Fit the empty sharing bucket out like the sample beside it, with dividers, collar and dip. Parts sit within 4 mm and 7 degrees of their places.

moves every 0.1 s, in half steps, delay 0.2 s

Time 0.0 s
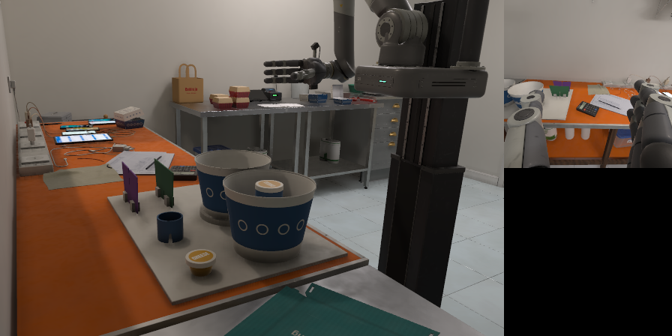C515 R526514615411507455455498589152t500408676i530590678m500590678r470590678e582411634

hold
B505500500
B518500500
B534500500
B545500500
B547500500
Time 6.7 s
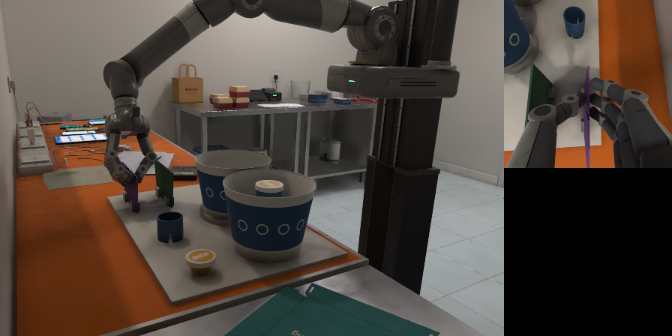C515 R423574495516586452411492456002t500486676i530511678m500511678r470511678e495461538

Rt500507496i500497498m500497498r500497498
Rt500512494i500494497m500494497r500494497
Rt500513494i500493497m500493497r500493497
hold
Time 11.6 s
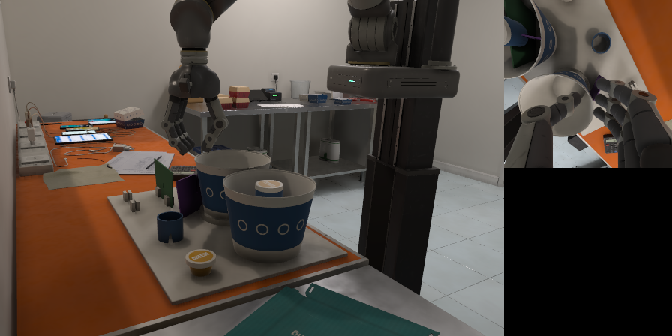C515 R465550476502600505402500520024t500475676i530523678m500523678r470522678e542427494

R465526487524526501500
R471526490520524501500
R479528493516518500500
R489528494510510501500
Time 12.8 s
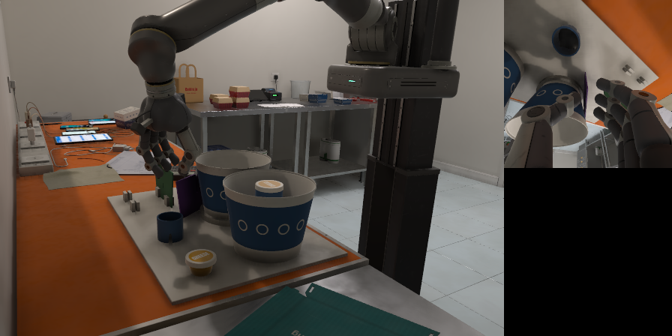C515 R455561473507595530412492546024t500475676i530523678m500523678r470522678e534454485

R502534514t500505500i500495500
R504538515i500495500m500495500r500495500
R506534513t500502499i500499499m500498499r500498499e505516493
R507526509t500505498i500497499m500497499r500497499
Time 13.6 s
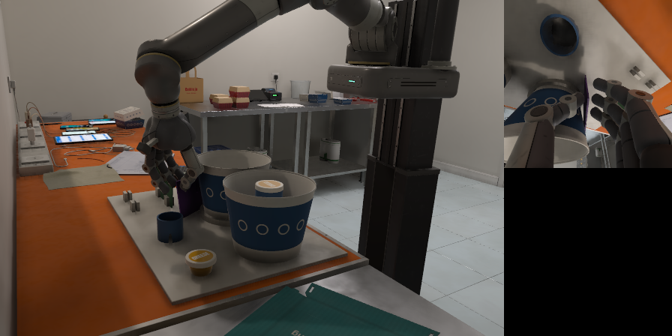C515 R457573477507595530412492546011t500482675i530517678m500516678r470516678e534459484

R492500503t500503501m500496501r500496501
R492500503t500504500i500496500m500496500r500496500
R496500503t500504500i500496500m500495500r500495500
Rt500505501m500495500r500495500
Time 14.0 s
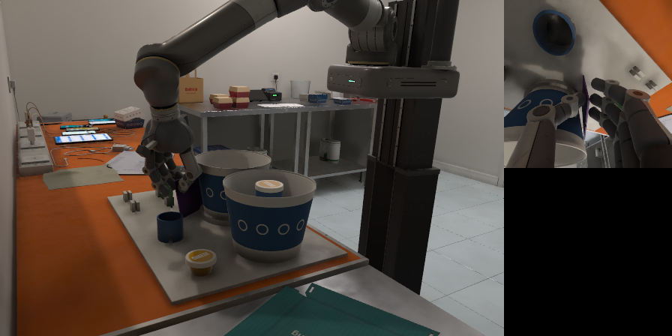C515 R455573478507595530412492546004t500485676i530513678m500512678r470512678e532459485

Rt500499500i500496500m500499500r500499500
Rt500501499i500501500m500499499r500499499
Rt500504498i500500499m500497499r500497499
Rt500508497i500499499m500496498r500496498
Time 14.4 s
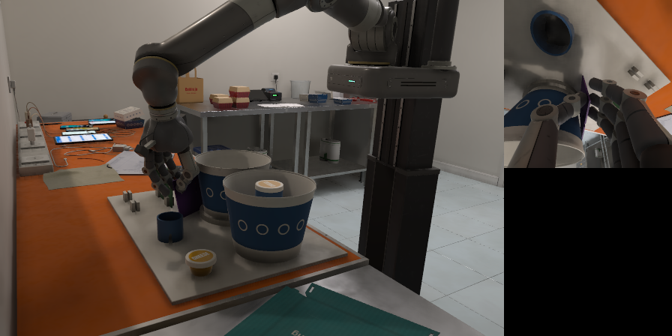C515 R455573478507595530412492546001t500486676i530509678m500510679r470509679e532459485

Rt500508497i500498499m500495498r500496498
R493498495
R485494488m500494498r500497499
R476494481i500499500
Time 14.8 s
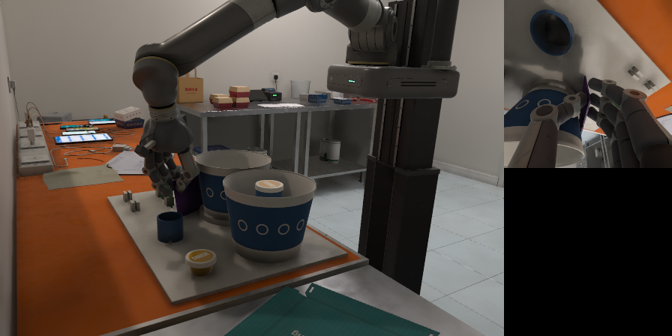C515 R455573478507595530412492546000t500488676i530508677m500510678r470507677e532460485

R471496476
R467500473500502500500
R465500473500504500500
R465500473500506500500
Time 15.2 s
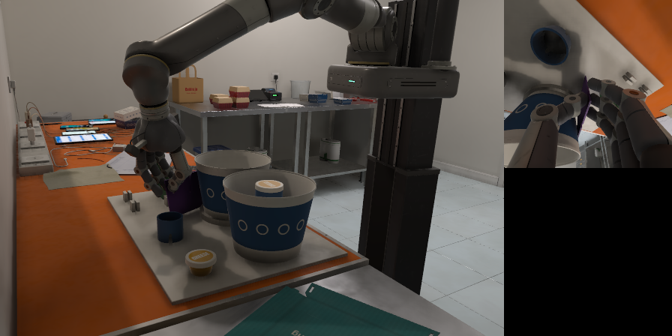C515 R449572473507595530412492546000t500488675i530508677m500510678r470507677e527467488

R467502475498506502500
R474506480
R482506485500502500500
R491504493t500507497m500493497r500499500
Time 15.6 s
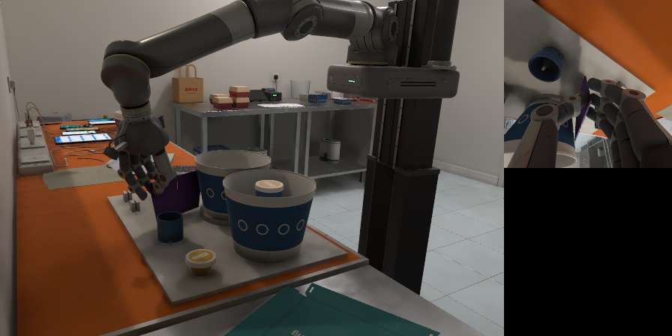C515 R442572468507595530414491550000t500488675i530507677m500510679r470506677e519479494

hold
hold
hold
Rt500505498m500494498
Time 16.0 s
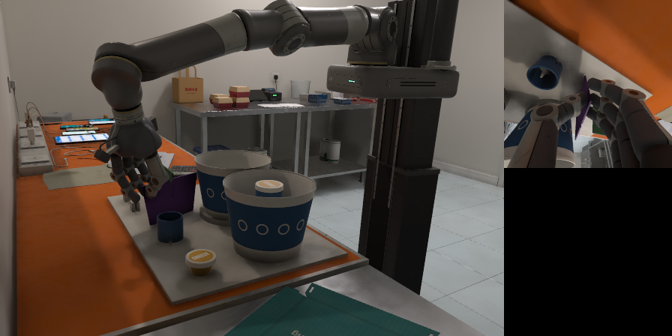C515 R440573466508595530414491550000t500488675i530507677m500510678r470507678e516483497

Rt500502499m500498499r500499500
Rt500499500i500501500m500501500r500501500
Rt500498500i500503500m500502500r500503500
Rt500497500i500504500m500503500r500504500
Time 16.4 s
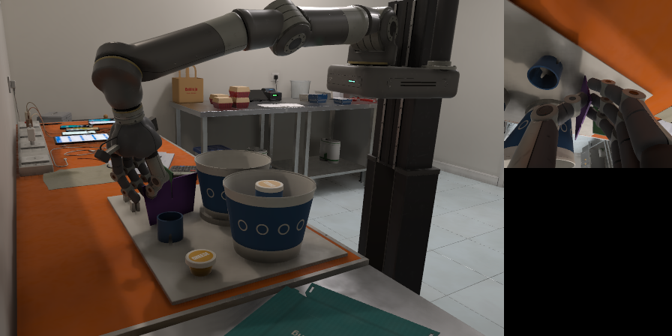C515 R440573466508595530414491550000t500488676i530507677m500511679r470507678e516483497

Rt500496500i500505500m500504500r500505500
Rt500495500i500505501m500505500r500507500
Ri500505501r500506500
hold
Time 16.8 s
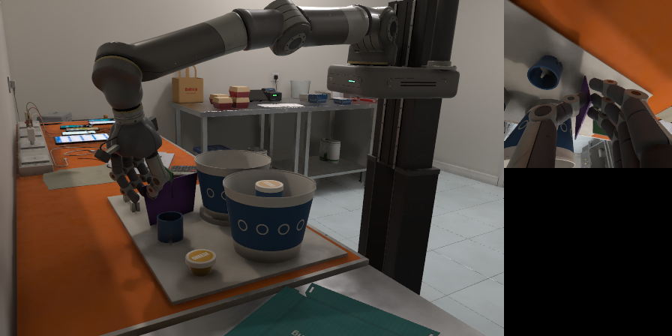C515 R440573466508595530414491550007t500484676i530512676m500514679r470511678e516483497

Rm500500499
R500500500498500500500
R501498504494504503500
R505498507489510509500
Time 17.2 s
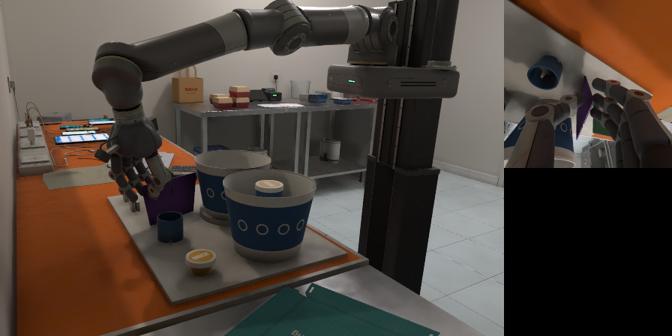C515 R440573466508595530414491550012t500481676i530516677m500517678r470516678e516483496

R511496508487512510500
R513498512484514512500
R510498513480514515500
R512498516478510517500
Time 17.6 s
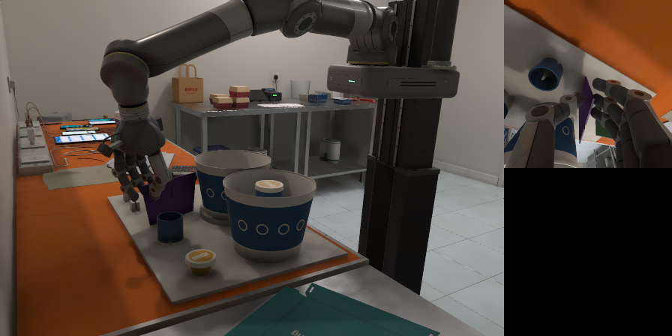C515 R442573467504598521418491557012t500481676i530516677m500516678r470516678e524467490

R514498518475506521500
R516500518475504521500
R513500520477502521500
R512502518477502521500
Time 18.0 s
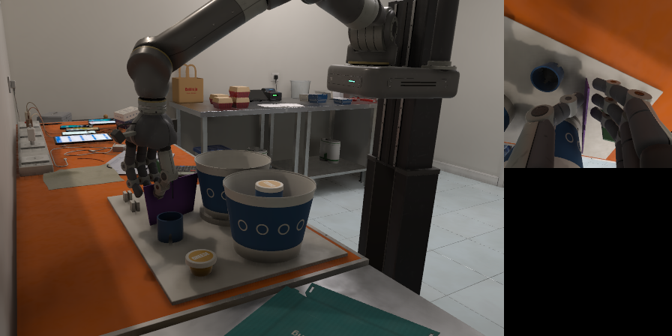C515 R444573470491600503424492564012t500481676i530516677m500516678r470516678e531448490

R512502518477502521500
R512502518477502519500
R510500515480502517500
R505498511
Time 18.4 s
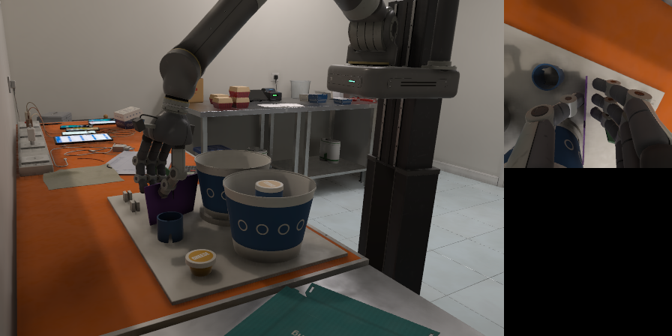C515 R447574473476596485426492567012t500481676i530516677m500516678r470516678e528433500

R499498504497500504500
hold
Rt500504500i500497500m500497500r500496500
Rm500496500
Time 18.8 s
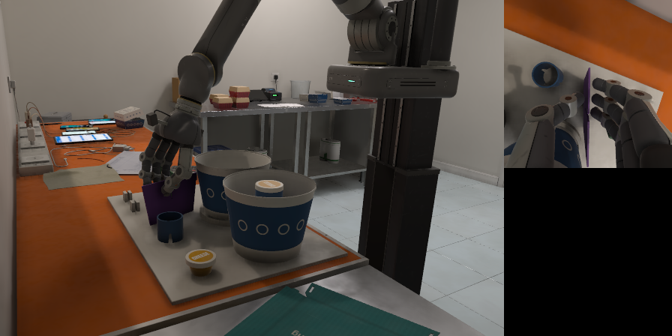C515 R448573475470593479427491568012t500481676i530516677m500516678r470516678e524429507

R500500502t500504500i500496500r500496500
Rt500504500i500496500m500496500r500495500
Rt500504500m500496500
Rt500504500i500496500m500496500r500495500
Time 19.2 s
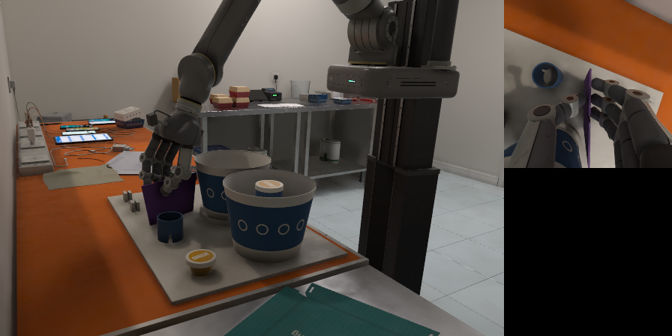C515 R448573475470593479427492568005t500485676i530513677m500513678r470512678e524429507

Rt500499500i500496500m500496500r500501500
Rt500503499i500500499m500499500r500499499
Rt500508496i500498498m500498498r500496498
Rt500514494i500497498m500495497r500493497
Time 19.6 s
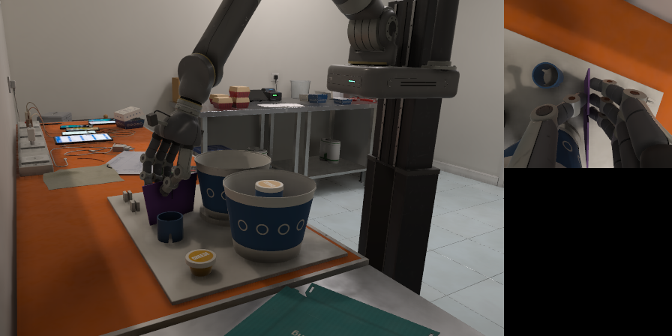C515 R448573475470593479427492568001t500486676i530509678m500510678r470510678e524429507

Rt500514493i500494498m500494497r500492497
Rt500513494
hold
hold
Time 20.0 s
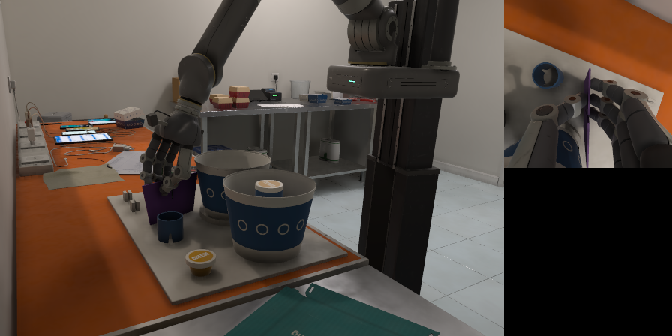C515 R448574475470593479427492568000t500488675i530510677m500510677r470509678e524429507

R497486496
R491472491
R486456484
R482442481
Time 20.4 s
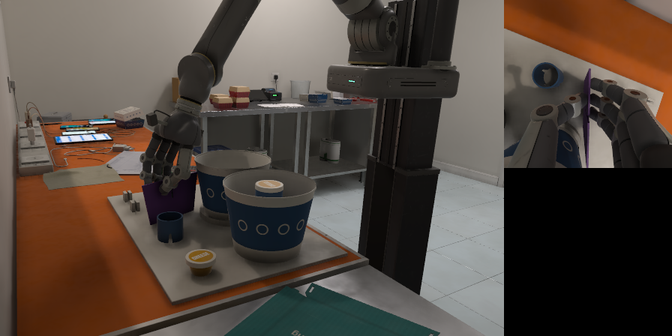C515 R447571474470593479427491568000t500488675i530510677m500510677r470509678e526428506

R483422480
R486408484e547470484
R491404491500496500500e540462499
R498412498500488500500e528458516
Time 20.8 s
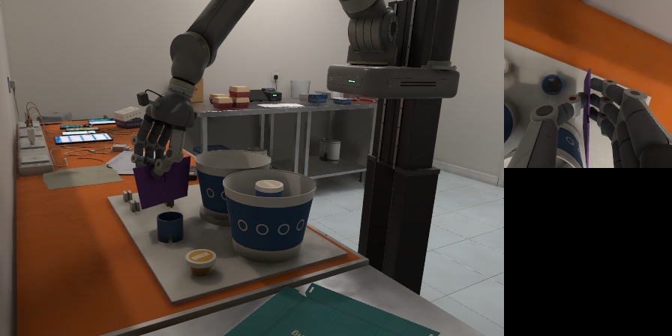C515 R443557470470593479427492568000t500488675i530510677m500510677r470509678e535423502

R505430505500480500500
R511448506500474500500
R519462507500474500500
R527470510500474500500
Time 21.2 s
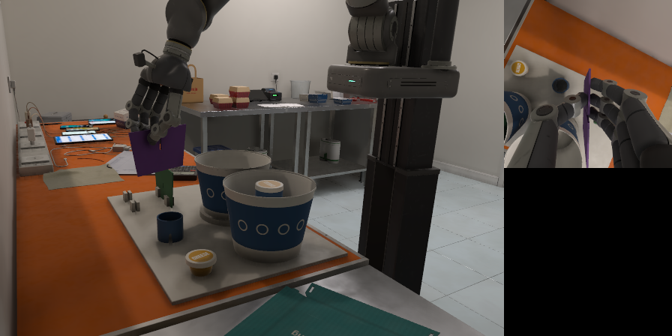C515 R444539470472593475420491559000t500488675i530510677m500510677r470509678e539414508

R537476511500472500500
R545482514500468500500
R550488515500466500500
R554494515500464498500
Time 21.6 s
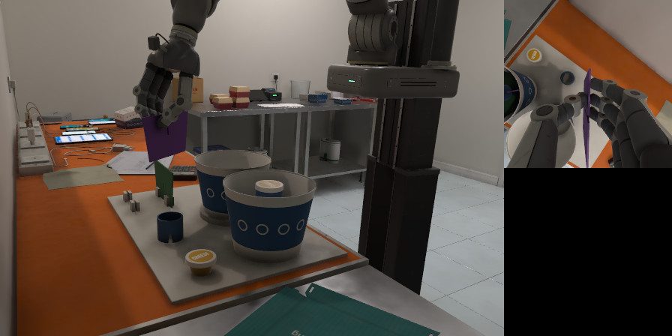C515 R451533472477593470409491541000t500488675i530510677m500510677r470509678e540406517

R558500518500464498500
R558504518500464500500
R558504518500462500500
R558502518500462498500
